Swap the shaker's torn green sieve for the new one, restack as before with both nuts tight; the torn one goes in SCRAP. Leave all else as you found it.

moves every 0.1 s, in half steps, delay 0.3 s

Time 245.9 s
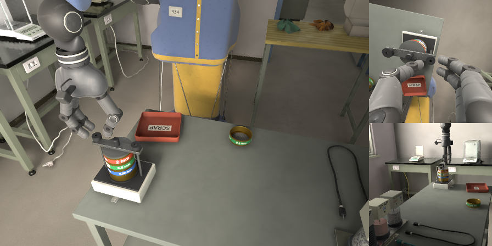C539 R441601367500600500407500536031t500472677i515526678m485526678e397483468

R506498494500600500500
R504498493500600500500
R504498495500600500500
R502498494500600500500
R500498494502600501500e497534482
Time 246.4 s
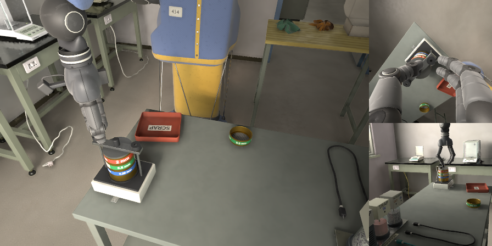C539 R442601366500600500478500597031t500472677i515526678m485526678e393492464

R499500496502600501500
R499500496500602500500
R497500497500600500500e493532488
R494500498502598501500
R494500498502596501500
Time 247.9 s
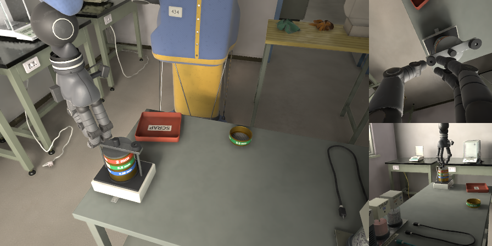C539 R438602364500600500569500428017t500481677i515521678m485518678e388502461

R501498502t500514495i500489497m500492497
Rt500515494i500488496m500492496
Ri500487496m500493498
Ri500486496
hold
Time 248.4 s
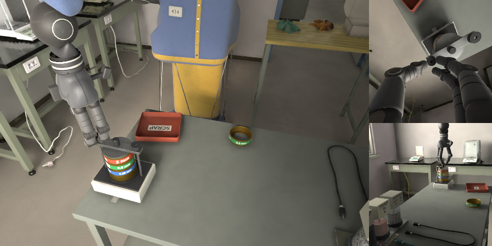C539 R438603364500600500565500424010t500484676i515521678m485511675e388501461

R504498499500488500500e513490500
R507498498500470500500i500486495
R509498499498444499500
R509498497498418499500e523480501
R511498497500402500500e533472502
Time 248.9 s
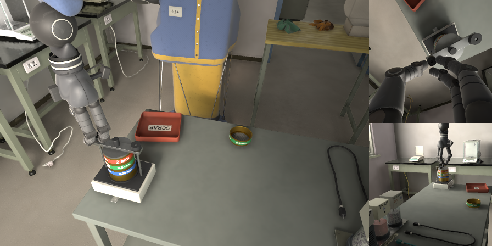C539 R438603364500600500573500431008t500484676i515521678m485507674e390498462

R513498498499396502500e533472502
R515498500498396501500e529474502
R513498504500396500500e530472505
R513498506500394500500e530472505
R512498508500392500500e529470507
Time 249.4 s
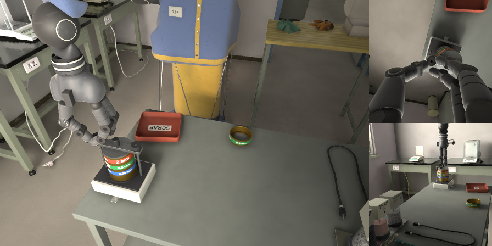C539 R440603363500600500599500513008t500484676i515521678m485507674e396490463

R510498509500392500500e531470509
R509498511498392499500e530470511
R507498511498392499500e530470511
R505496512500390500500e534468511
R503498511500394500500e534470511
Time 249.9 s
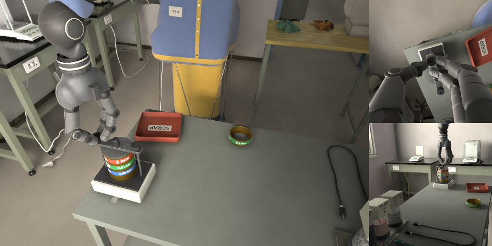C539 R442603364500600500541500591008t500484676i515521678m485507674e405480467

R501498511500400500500
R497496510500404500500e519484508
R497498510498406499500e503496503
R495498509498406499500e494502500
R496498507500406500500e494506498
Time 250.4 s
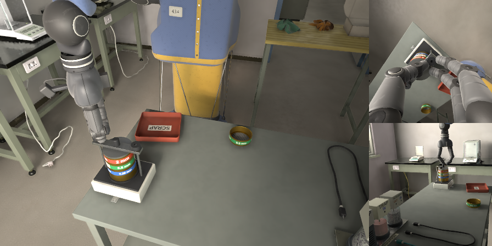C539 R443602366500600500446500584008t500484676i515521678m485507674e413471471

R494498505500406500500e495508496
R494498505500408500500e495506496
R495498503500410500500e494508494
R494498500500410500500e494510492
R494496498500410500500e496510493
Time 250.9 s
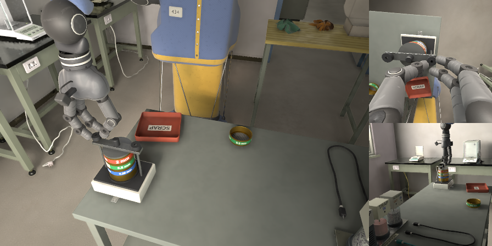C539 R441603368500600500400500510007t500484676i515521678m485507674e412470472

R494496498500410500500e498510493
R496496499500438500500t500511496i500484495e496510493
R500494500499474502500e492512493
R502492501
Rt500510496i500485494
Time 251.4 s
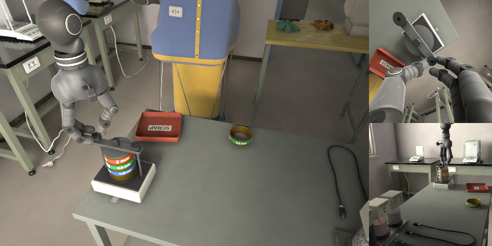C539 R439602367500600500422500437007t500485676i515522678m485507674e410471472

Rm500501500
Rt500507498i500487496m500503501
Rt500503499i500490497m500506502
R502494501
R502492501
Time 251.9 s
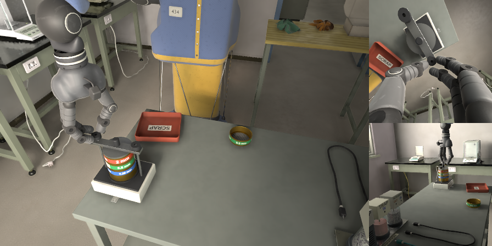C539 R439602367499600500424500435008t500484676i515521678m485508675e410471472

R501490502t500505498i500491497m500501500
R503488503
R504490501t500507498i500491497m500499500
Ri500490497
hold
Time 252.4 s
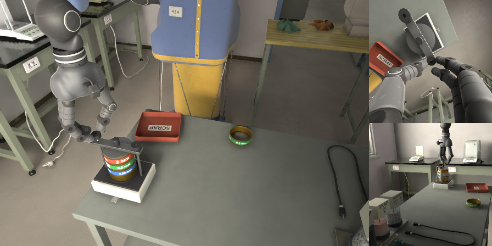C539 R439600367499600500424500435012t500483677i515521678m485513676e410471472

Rm500499500
R501496502t500507497
R504486501501506498500
R511472497501512498500
R535468481500536500500i500489496e501526477
R565474466499564502500e503560451
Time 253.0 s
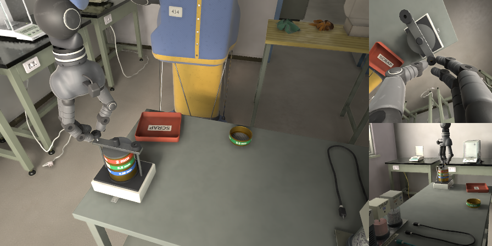C539 R439600367500600500424500435011t500483677i515521679m485512676e410471473

R588490452500582500500t500507498i500488496m500499500e527578431
R603502444500592500500t500509497i500487496m500498499
R606510442502592501500t500510496i500486495m500497499
R600514447502588501500m500497499
R590520452499588502500e589568448
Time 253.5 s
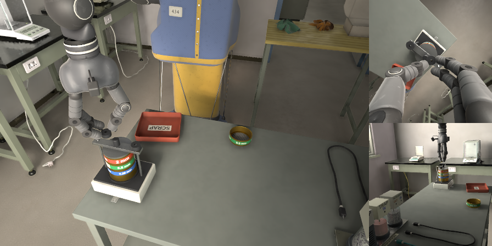C539 R454594358501600500401501483010t500484676i515520678m485511676e416483461

R580526458498590501500t500509497m500499500
R567542464498594501500t500508497i500487496
R552576472500596500500i500488496m500501500
R537604480500596500500t500507497
R522616488500596500500i500489496m500502500
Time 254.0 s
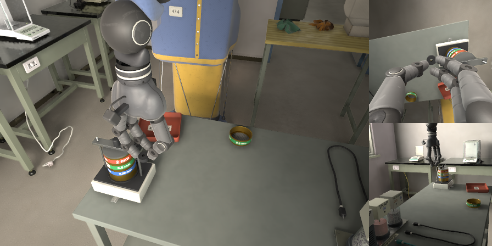C539 R479600345500600500424500565007t500484676i515521678m485508675e438502447

R514608496500584500500t500506498i500488496e500592473
R508590500498564501500t500507498e501564482
R504566501498540501500t500508497i500487495m500499500e502546488
R502544501498518499500m500499500e503536490
R501526502e502524494
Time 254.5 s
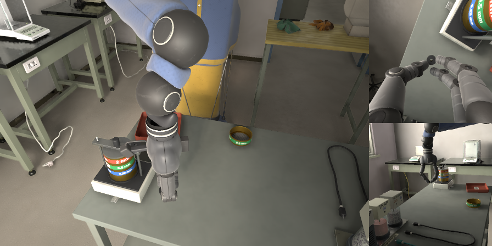C539 R486629340500600501499499600009t500484676i515521678m485510675e440526439

Rt500508497i500488496
hold
Rt500507497i500489496m500501500
Rm500501501
hold
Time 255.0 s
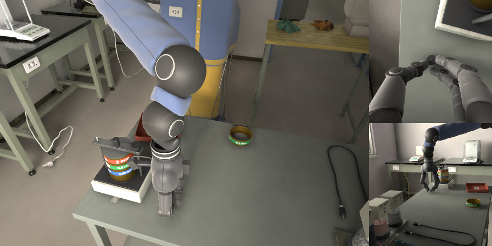C539 R487638340500600500512500599008t500484677i515520678m485509675e438530438

hold
R499498502
hold
hold
R501498502
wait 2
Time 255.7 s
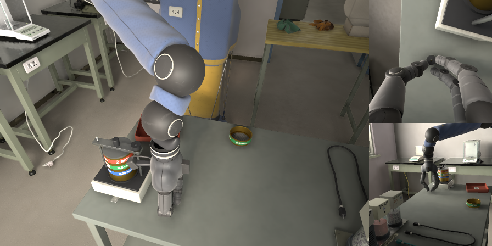C539 R486638340500600500512500599009t500484677i515520678m485510676e438530438

R501500502t500506498
R501504502
R501504502
R501504502
R501504502
R501504502i500490497m500501500
R501496502
hold
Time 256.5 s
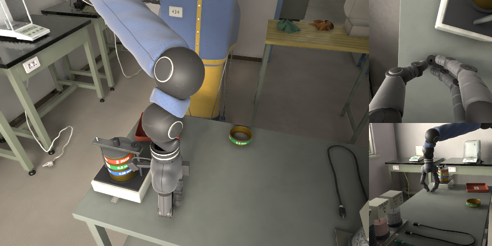C539 R486640340500600500512500599009t500484677i515520678m485510676e438531438

hold
hold
hold
hold
Rt500504499i500493498
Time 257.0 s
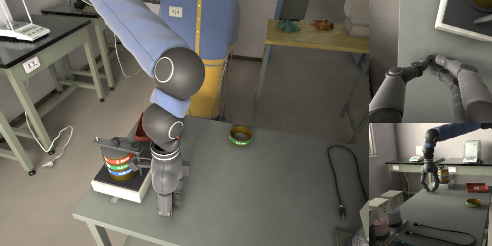C539 R486640340500600500512500599010t500484677i515520678m485511676e438530438

Rt500501500i500498500
R501500502t500499500i500501500m500501500
Rt500498500i500502500m500503500
Rt500497499i500503499m500504500
Rt500495500i500504500m500506501
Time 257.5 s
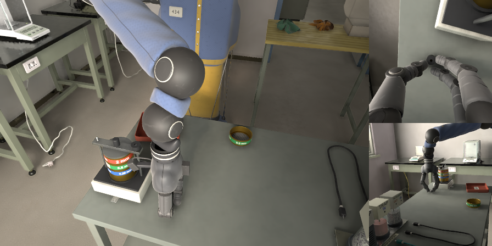C539 R486640340500600500512500599011t500483677i515521679m485511676e438530438

Rt500491500i500508500m500510501
Ri500504500m500510501
Ri500500499
Rt500499500i500498500m500504501
Ri500498500
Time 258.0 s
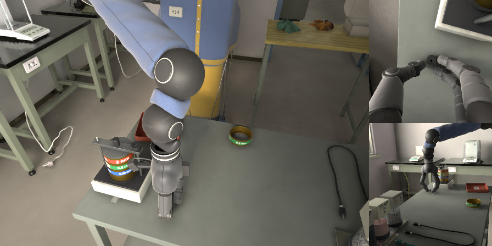C539 R486640340500600500512500599028t500474677i515528678m485521677e438531438

hold
R502496501m500501500
hold
R501496502
R501496502
R501492502
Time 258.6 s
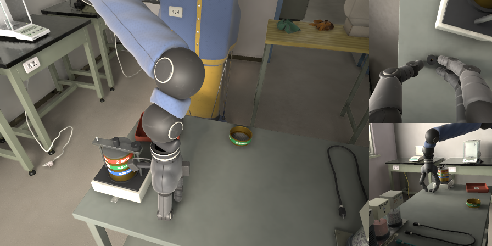C539 R486640340500600500512500599030t500473677i515526678m485525678e438531438

R501482502500502500500
R501468502500510500500t500502499i500499500
R501452502500532500500t500501500m500499500e520474504
R501442504502556501500e522464509
R501440504500572500500i500499500e518476503
R499448504500582500500e508494500
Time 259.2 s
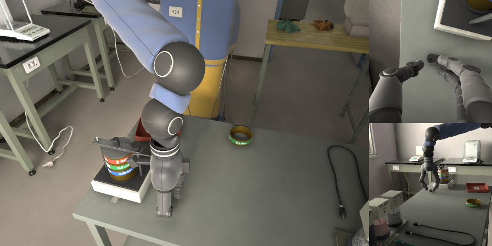C539 R486635340501600500518500598029t500474677i515526678m485526678e438526439

R496448505502592501500
R493442508502600501500
R494442513502600501500
R491444514500596500500e501482502
R490448514500594500500e502470507
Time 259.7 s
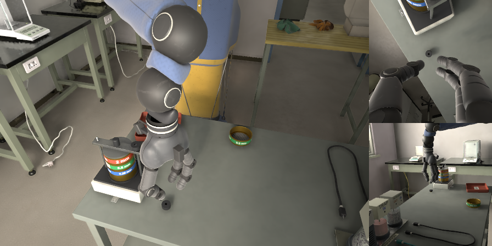C539 R486620341500600500581500558028t500474677i515525678m485525678e437521441

R486450517502590501500e499470510
R486454519502588501500e492472512
R481458521500590500500e482472511
R475462526500590500500e471474512
R472468531502588499500e465478512
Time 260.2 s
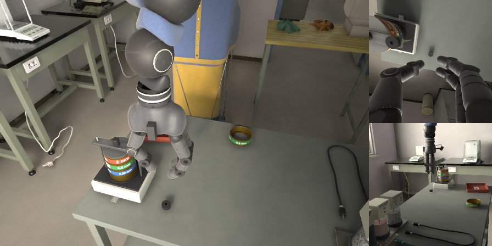C539 R482605344500600500596500472028t500474677i515525678m485525678e433512444

R471476533502586499500e459484512
R469484534502584501500e454490513
R469484534500584500500e452490514
R466484536500584500500e449492516
R472492531502572499500e464488514
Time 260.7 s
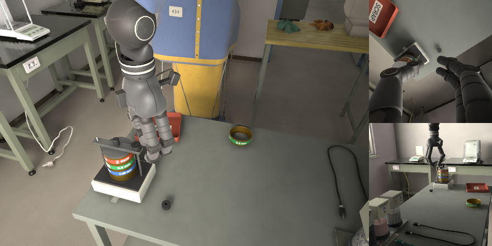C539 R474597352500600500543500410028t500474677i515525678m485525678e420504449

R480502523502554499500e481480513
R491506514500530500500e495484509
R498500508500512500500
hold
hold
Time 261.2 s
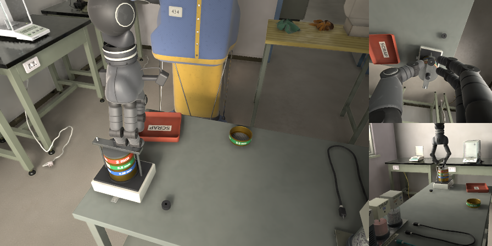C539 R467596359500600500479500402028t500474677i515525678m485525678e410499454

R502500501500500500500
R502506501499512502500e509500497
R501514498499524502500e513496498
R502516499500526500500e513496498
R500518500500522500500t500505500i500496500m500496500e511498497
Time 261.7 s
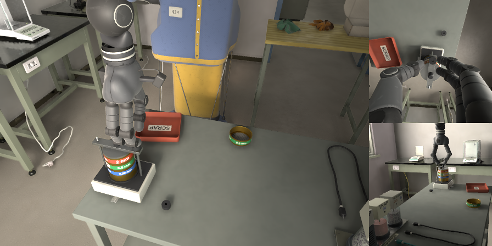C539 R466597359500600500475500403028t500474677i515525678m485525678e410498454

R501520502500512500500t500506500i500495500e506504495
R503520503t500506500i500495500m500496500
R501512502t500506500i500495500m500496500
Rt500506500i500501500m500496500
Rt500503499i500501500m500496500
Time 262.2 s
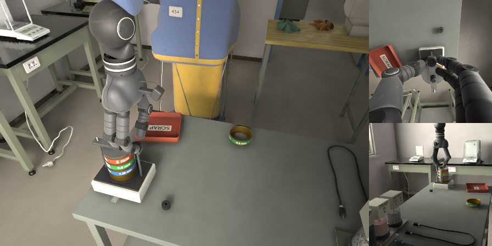C539 R466602359500600500458500409021t500479677i515521678m485522678e411497454

Rt500500499m500496500
Rm500495500
R502500501t500506498i500498499m500498499
Rt500516494i500491497m500492496
Rt500524490i500485495m500486494
